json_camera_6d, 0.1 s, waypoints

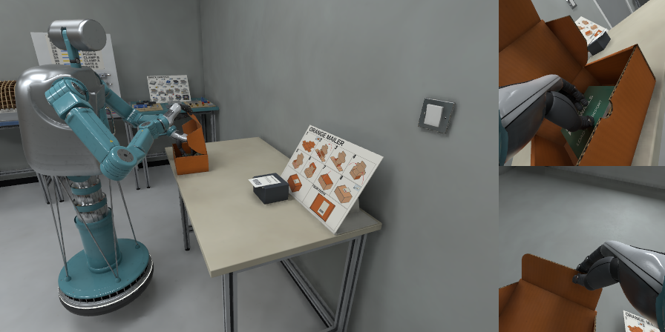R -294 -249 1333, 54 0 84, 39 -89 -25, 0, tips 17 43 124, 22 55 127, 4 53 124. L -319 -62 1470, 26 91 32, -93 16 32, 23, tips 15 -28 125, 21 -66 125, 4 -66 126. Base. Camera 1366, 1 -92 -40
{"right": {"position": [-0.294, -0.249, 1.333], "rotation": [-0.745, -0.463, 0.480, 0.390, -0.886, -0.250], "gripper": 0.000, "thumb": [0.017, 0.043, 0.124], "index": [0.022, 0.055, 0.127], "middle": [0.004, 0.053, 0.124]}, "left": {"position": [-0.319, -0.062, 1.470], "rotation": [-0.246, 0.382, -0.891, -0.933, 0.158, 0.325], "gripper": 0.023, "thumb": [0.015, -0.028, 0.125], "index": [0.021, -0.066, 0.125], "middle": [0.004, -0.066, 0.126]}, "base": [0.000, 0.000, 0.000]}

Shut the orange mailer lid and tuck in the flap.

{"right": {"position": [-0.296, -0.238, 1.338], "rotation": [-0.767, -0.393, 0.508, 0.263, -0.914, -0.310], "gripper": 0.000, "thumb": [0.020, 0.075, 0.106], "index": [0.018, 0.024, 0.111], "middle": [0.004, 0.045, 0.119]}, "left": {"position": [-0.320, -0.057, 1.473], "rotation": [-0.244, 0.382, -0.891, -0.934, 0.155, 0.322], "gripper": 0.030, "thumb": [0.015, -0.021, 0.125], "index": [0.021, -0.066, 0.126], "middle": [0.004, -0.067, 0.126]}, "base": [0.000, 0.000, 0.000]}
